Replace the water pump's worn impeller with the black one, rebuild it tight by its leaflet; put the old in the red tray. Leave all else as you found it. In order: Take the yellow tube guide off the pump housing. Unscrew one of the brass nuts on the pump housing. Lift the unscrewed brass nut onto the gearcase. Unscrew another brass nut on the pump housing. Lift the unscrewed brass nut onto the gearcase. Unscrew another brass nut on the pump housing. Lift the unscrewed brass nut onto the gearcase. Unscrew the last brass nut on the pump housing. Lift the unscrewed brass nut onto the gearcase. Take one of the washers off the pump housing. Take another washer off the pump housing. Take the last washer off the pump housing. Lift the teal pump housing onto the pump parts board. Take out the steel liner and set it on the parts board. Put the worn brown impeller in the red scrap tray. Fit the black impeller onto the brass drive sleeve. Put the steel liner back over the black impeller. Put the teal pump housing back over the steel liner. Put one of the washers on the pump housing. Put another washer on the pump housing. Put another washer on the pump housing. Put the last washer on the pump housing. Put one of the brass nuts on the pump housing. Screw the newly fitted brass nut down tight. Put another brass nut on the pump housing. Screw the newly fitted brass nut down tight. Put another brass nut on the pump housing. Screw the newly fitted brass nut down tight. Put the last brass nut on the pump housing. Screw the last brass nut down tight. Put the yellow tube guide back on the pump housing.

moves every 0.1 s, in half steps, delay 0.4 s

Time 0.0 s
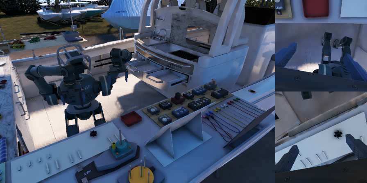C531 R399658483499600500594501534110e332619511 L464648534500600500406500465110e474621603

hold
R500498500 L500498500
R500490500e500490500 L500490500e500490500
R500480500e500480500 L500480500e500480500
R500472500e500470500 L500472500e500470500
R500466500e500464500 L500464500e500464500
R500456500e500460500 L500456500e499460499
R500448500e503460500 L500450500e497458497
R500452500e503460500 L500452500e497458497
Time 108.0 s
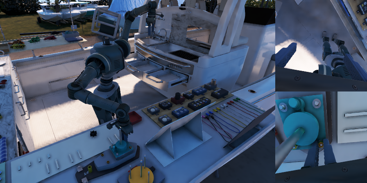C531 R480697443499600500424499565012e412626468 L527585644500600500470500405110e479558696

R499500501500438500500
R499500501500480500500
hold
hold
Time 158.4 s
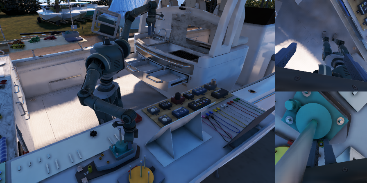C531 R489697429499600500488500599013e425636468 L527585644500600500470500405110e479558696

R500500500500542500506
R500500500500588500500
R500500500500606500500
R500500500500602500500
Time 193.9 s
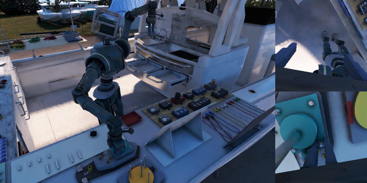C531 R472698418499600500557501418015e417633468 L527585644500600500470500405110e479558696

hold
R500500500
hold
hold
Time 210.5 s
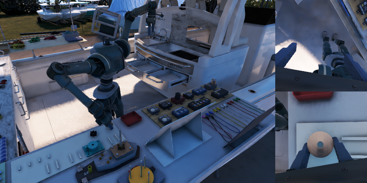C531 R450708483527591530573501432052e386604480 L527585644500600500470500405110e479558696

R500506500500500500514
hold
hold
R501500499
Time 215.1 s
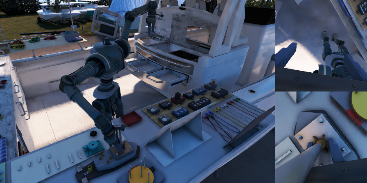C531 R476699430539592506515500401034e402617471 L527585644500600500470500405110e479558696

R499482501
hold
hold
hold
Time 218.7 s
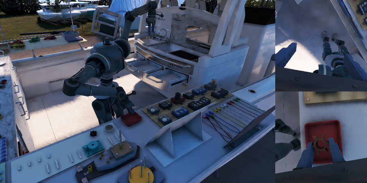C531 R486699514529591528569501428034e407622469 L527585644500600500470500405110e479558696

R500502500
R500516497
R500532494
R502544496
R500548500
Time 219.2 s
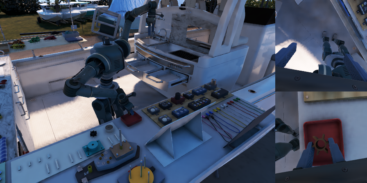C531 R486700514529591528569501428034e407622469 L527585644500600500470500405110e479558696

R499542499
R500530500
R500520500
R500514500
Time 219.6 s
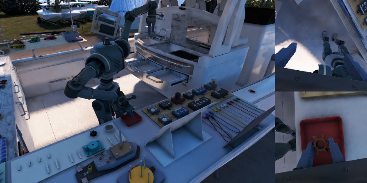C531 R486708513528592529569501428034e409626468 L527585644500600500470500405110e479558696

R500508500
R499508499500500500512
hold
hold
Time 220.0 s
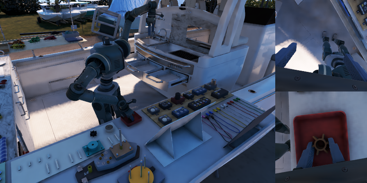C531 R486714514529591529569501428034e411628468 L527585644500600500470500405110e479558696

hold
hold
hold
R500484500
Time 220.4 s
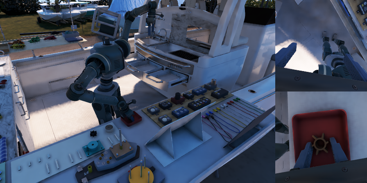C531 R486715513529591529569501428046e411628468 L527585644500600500470500405110e479558696

R496466498500498500512
R481456488500490500500
R459456475500482500500
R438466461500476500500
R425480455500474500500e443438524
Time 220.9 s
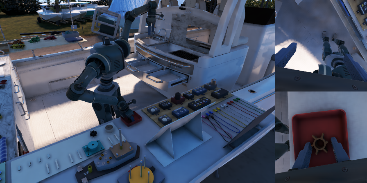C531 R486712513529591529570501428046e410626468 L527585644500600500470500405110e479558696

R421488450500472500500
R419490449500470500500
R418492447500470500500
R421492447500472500500
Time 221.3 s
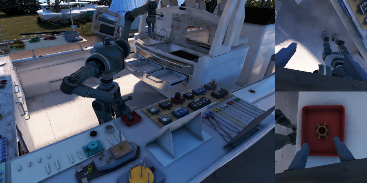C531 R475704506524591532579501439058e399613472 L527585644500600500470500405110e479558696

R421490447500472500500
R421490445500470500500
R422490443499470501500
R425490443500472503500
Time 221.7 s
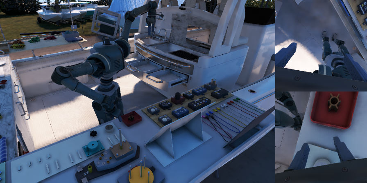C531 R458702495517591537590500457058e389603478 L527585644500600500470500405110e479558696

R428492446501472501500e482498513
R433494452500470500500
R444498464500472500500
R459500475499474501500
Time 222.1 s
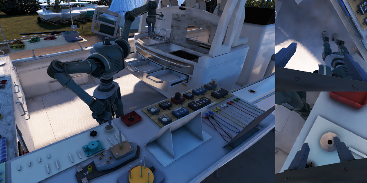C531 R440700482509591539597500477058e384598483 L527585644500600500470500405110e479558696

R480500486499484501500
hold
hold
hold
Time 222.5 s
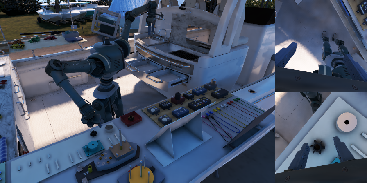C531 R427698473501591541600500498058e382599485 L527585644500600500470500405110e479558696

hold
R500514500500510500500
R499530499500522500500
R497542500500526500500
R497548500500528500500
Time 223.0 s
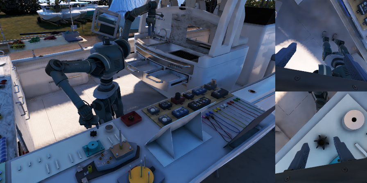C531 R425698472498591541600500503058e382599484 L527585644500600500470500405110e479558696

R499542499500528500500
R499530499500526500500
R497518500499526499500
R499512501499524499500
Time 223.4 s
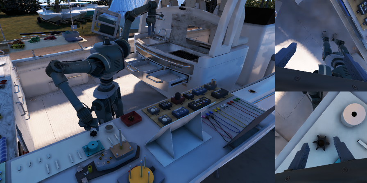C531 R425706472505591541599501487058e383601483 L527585644500600500470500405110e479558696

R500506500500516500500
hold
hold
R500500500500500500482
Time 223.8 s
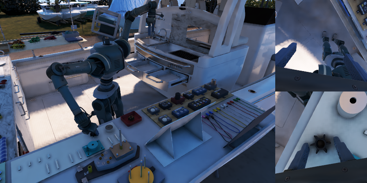C531 R425712472513591538594500467058e383602482 L527585644500600500470500405110e479558696

hold
hold
hold
R500502500
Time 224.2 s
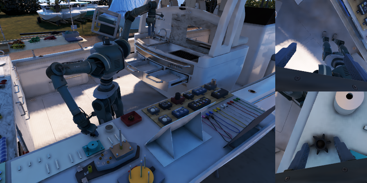C531 R425712472515591538593501463058e383602482 L527585644500600500470500405110e479558696

hold
R500500500500498500497
R500498500
R500494500500500500496
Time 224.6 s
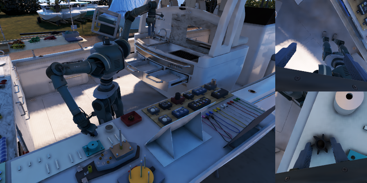C531 R425712472515591538593501462041e383602482 L527585644500600500470500405110e479558696

R500486500500500500490
R500480500
R500474500500500500503
hold
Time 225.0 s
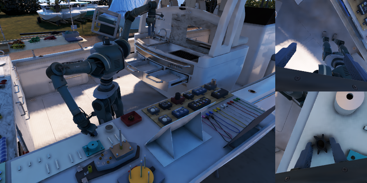C531 R425712472515591538593501463039e383602482 L527585644500600500470500405110e479558696

hold
R500500500
R500500500
R500500500500500500519
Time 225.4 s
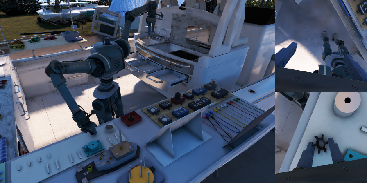C531 R425707471515591538593500463039e381600484 L527585644500600500470500405110e479558696

hold
hold
hold
R500494500
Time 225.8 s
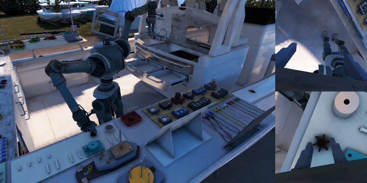C531 R425707472515591538593500463048e381600484 L527585644500600500470500405110e479558696

R501480501
R501476501
R499486501
hold
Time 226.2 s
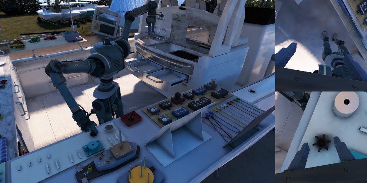C531 R425707472515591538593501463058e381599484 L527585644500600500470500405110e479558696

hold
hold
hold
R503500500
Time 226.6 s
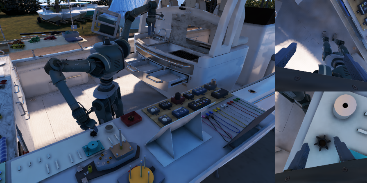C531 R425704472515591538593501463058e380597486 L527585644500600500470500405110e479558696

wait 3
R500516500
R500530500
R501534499
R500530497
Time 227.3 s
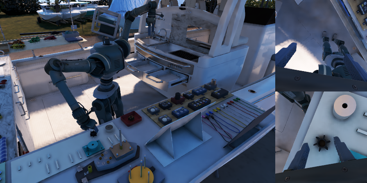C531 R425704472515591538593501463058e380598486 L527585644500600500470500405110e479558696

R499520499
R500512500
R500508500
hold
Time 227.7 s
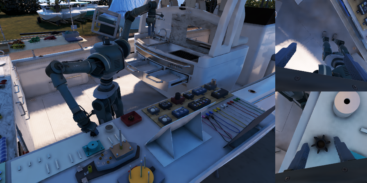C531 R425710472514591538593501463058e383601483 L527585644500600500470500405110e479558696

hold
R499500501500500500481
hold
R500500500
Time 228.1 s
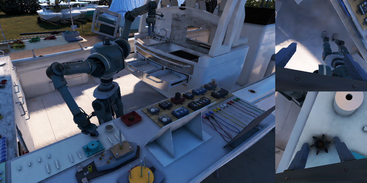C531 R425712472515591538593501463058e384602482 L527585644500600500470500405110e479558696

hold
hold
hold
hold
R500496500
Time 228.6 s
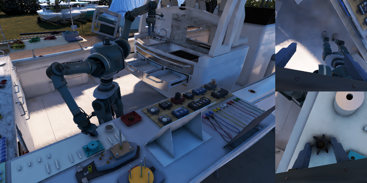C531 R425712472515591538593501463043e383602482 L527585644500600500470500405110e479558696

R500492500
R500486500
R500480500
R500472500
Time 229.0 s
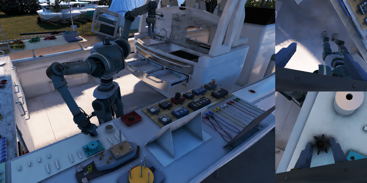C531 R425712472515591538593501463040e383602482 L527585644500600500470500405110e479558696

R500468500
R499478501
R500492500
hold
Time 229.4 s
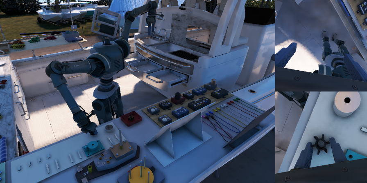C531 R425708472515591538593500463040e382600484 L527585644500600500470500405110e479558696

hold
R503482497500508500500
R510462491500516500500
R527450476500526500500
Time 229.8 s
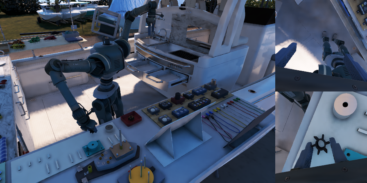C531 R425705472514591538593501463040e381598485 L527585644500600500470500405110e479558696

R543446461500532500500
R555442451500534500500
R561440448500536500500
R564434454500536500500
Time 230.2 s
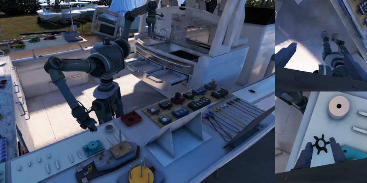C531 R428698469519591536588500452040e380595488 L527585644500600500470500405110e479558696

R562430458500536500500
R560430460499536499500
R560432460500536497500
R564434454501536499500e516500488
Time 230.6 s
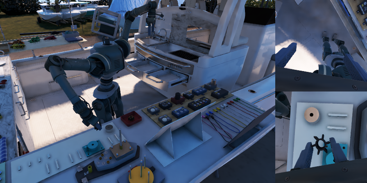C531 R441684458527592529572501431040e382593487 L527585644500600500470500405110e479558696

R565438450500536500500
R565442447500536500500
R566448444500536500500
R564458446499534499500
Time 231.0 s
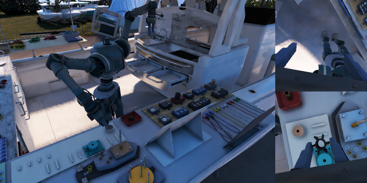C531 R455669449535592521550501413040e385591485 L527585644500600500470500405110e479558696

R560468447499534499500
R545488460499532499500
R528508475499526499500
R513510488499514499500
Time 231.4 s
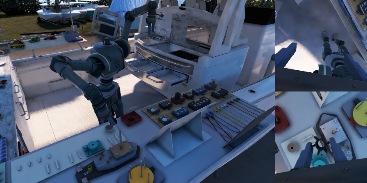C531 R469658437538592510525500403040e393592480 L527585644500600500470500405110e479558696

R503504497500504500500
hold
hold
R499510499
